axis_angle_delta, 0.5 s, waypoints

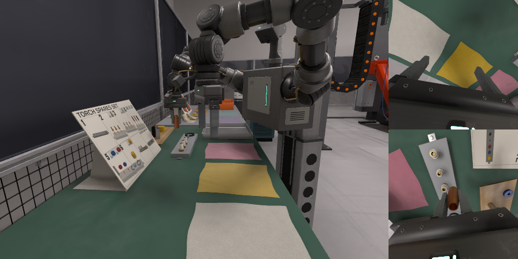R 527 -106 147, 0 0 -100, 95 -32 0, 25. L 504 384 216, 0 0 -100, 0 -100 0, 110. Base. Camera 667 945 349, -21 -95 -23, -97 22 -3

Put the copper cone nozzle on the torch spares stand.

right position: -0.1 9.5 -0.7; rotation: -0.46 0.83 -0.31 0.1; gripper: 0.0
left position: 0.0 0.0 0.0
base: 0.0 0.0 0.0
